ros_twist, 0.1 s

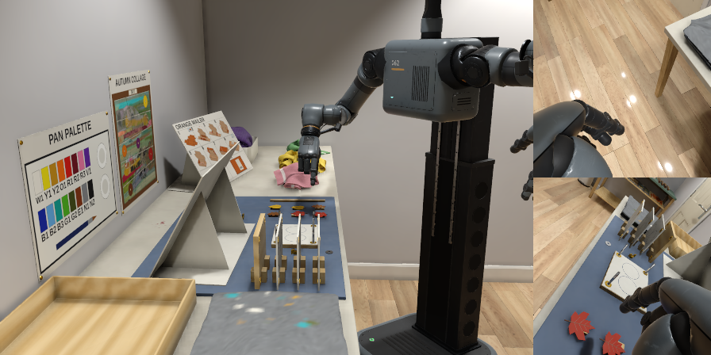R 398 -145 125, 0 -1 -100, 67 74 0, 71, tips 17 -13 122, 29 105 124, 6 44 75, -13 40 67. L 413 627 312, -7 -60 -80, -43 -70 57, 96, tips 17 13 122, 29 -106 123, 6 -107 125, -18 -107 121. Base. Camera 1277 1236 557, -44 -86 -26, -89 46 -2

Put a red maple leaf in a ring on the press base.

right_twist: {linear: {x: 0.000, y: 0.000, z: 0.000}, angular: {x: 0.00, y: 0.00, z: 0.00}}
right_gripper: {position: 0.071}
right_thumb: {thumb_x: 0.000, thumb_y: 0.000, thumb_z: 0.000}
right_index: {index_x: 0.000, index_y: 0.000, index_z: 0.000}
right_middle: {middle_x: 0.000, middle_y: 0.000, middle_z: 0.000}
right_ring: {ring_x: 0.000, ring_y: 0.000, ring_z: 0.000}
left_twist: {linear: {x: 0.175, y: -0.176, z: -0.163}, angular: {x: 0.14, y: -0.47, z: -1.35}}
left_gripper: {position: 0.096}
left_thumb: {thumb_x: 0.000, thumb_y: 0.000, thumb_z: 0.000}
left_index: {index_x: 0.000, index_y: 0.000, index_z: 0.000}
left_middle: {middle_x: 0.000, middle_y: 0.000, middle_z: 0.000}
left_ring: {ring_x: 0.000, ring_y: 0.000, ring_z: 0.000}
cmd_vel: {linear: {x: 0.000, y: 0.000}, angular: {z: 0.00}}
